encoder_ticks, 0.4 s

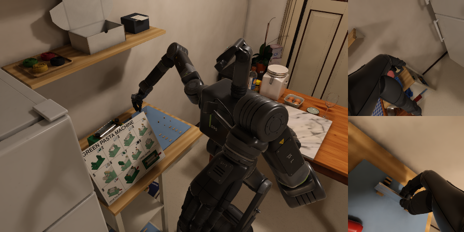R joints 60 119 -114 92 61 -24 82, 55 -732 71, -3 14 -99, 20 -97 -14, 0, tips 15 40 124, 23 54 126, 6 54 125, -9 40 60, -21 40 54. L joints 114 36 -48 63 63 -113 17, 513 322 622, 0 0 -100, -100 0 0, 96, tips 15 12 123, 21 -106 124, 4 -106 125, -13 -107 122, -28 -104 102. Torso joints 362. Base. Camera 746 514 1090, -50 -62 -61, -77 63 -2
2728,3402,748,3100,2738,1772,2977,0,15,40,124,23,54,126,6,54,125,-9,40,60,-21,40,54,3340,2459,1498,2764,2764,758,2240,96,15,12,123,21,-106,124,4,-106,125,-13,-107,122,-28,-104,102,362,0,0,2048

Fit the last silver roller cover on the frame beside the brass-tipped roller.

2691,3430,800,3121,2791,1759,2927,0,17,57,118,22,46,122,6,46,122,-9,41,57,-21,40,52,3340,2458,1498,2764,2764,758,2241,96,15,12,123,21,-106,124,4,-106,125,-13,-107,122,-28,-104,102,362,0,0,2048
